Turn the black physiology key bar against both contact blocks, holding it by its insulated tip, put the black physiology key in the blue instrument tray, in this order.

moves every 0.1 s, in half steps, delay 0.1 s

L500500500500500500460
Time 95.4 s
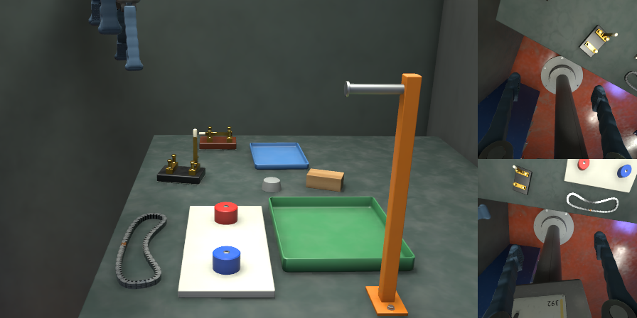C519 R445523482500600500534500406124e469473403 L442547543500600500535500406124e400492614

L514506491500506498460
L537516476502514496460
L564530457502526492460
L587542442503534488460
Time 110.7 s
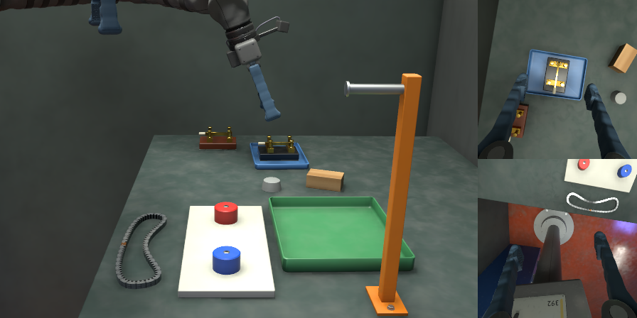C519 R445523482500600500534500406124e469474403 L518574557537593502506500400100e422507597

L500500500
hold
hold
hold
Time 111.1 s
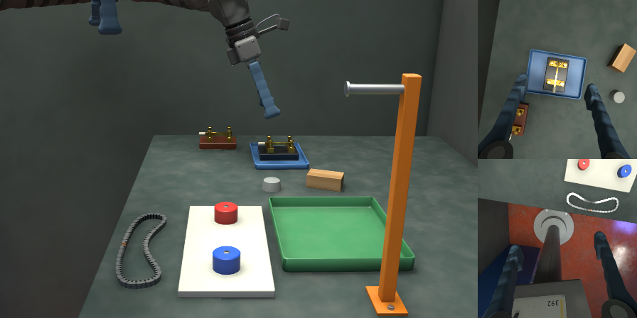C519 R445523482500600500534500406124e469473403 L518574557537593502506500400100e422506597

hold
hold
hold
hold
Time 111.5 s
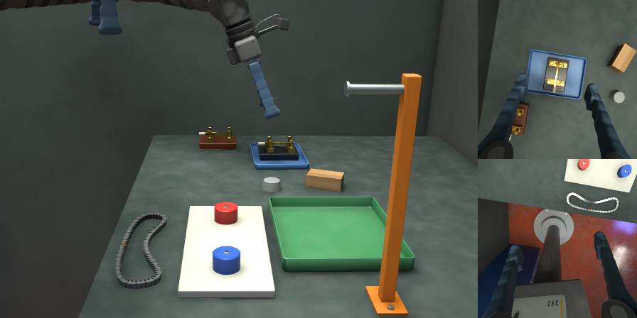C519 R445523482500600500534500406124e469473403 L518574557537593502506500400100e422506597

hold
hold
hold
hold
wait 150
done
